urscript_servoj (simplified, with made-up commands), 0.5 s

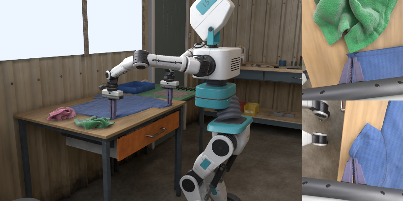R joints 105 32 -122 105 -83 64 -22, 435 -150 814, 0 0 -100, 100 0 0, 4. L joints 102 41 -126 70 -71 67 -67, 559 343 814, 1 0 -100, 100 1 1, 5. Torso joints 315. Base. Camera -550 1701 1303, 51 -83 -22, -85 -52 0
right: servoj([1.8404, 0.5659, -2.1318, 1.8371, -1.4430, 1.1150, -0.3909])
right: rq_move(248)
left: servoj([1.7805, 0.7180, -2.1913, 1.2255, -1.2422, 1.1773, -1.1710])
left: rq_move(244)
set_torso([0.315])
set_base([0.000, 0.000, 0.0000])

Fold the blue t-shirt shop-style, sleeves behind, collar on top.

right: servoj([1.8506, 0.5750, -2.1316, 1.8590, -1.4433, 1.1212, -0.3799])
right: rq_move(253)
left: servoj([1.7934, 0.7342, -2.1941, 1.2539, -1.2481, 1.1861, -1.1596])
left: rq_move(242)
set_base([0.000, 0.000, -0.0001])
